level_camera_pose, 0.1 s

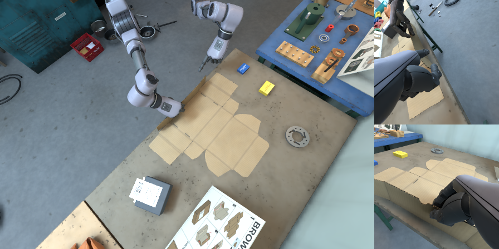R -72 740 379, 24 88 40, 86 -1 -51, 0, tips 16 42 124, 21 55 125, 5 52 126, -12 42 56, -28 39 51. L 104 719 623, 11 99 12, 64 -16 75, 0, tips 33 -78 95, 30 -144 96, 5 -40 64, -11 -38 59, -27 -35 56. Base. Camera 802, -5 93 35, 100 5 0
R482685345524588540586499449000t500500500i500500500m500500500r500500500l500500500 L526680406511599512564484575000t500500500i500500500m500500500r500500500l500500500 B500500500

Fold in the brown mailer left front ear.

R481688347523588541586501450000t505538478i498480490m500479487r500499500 L527689405510599512564484575000i500498498m500500501l500500501
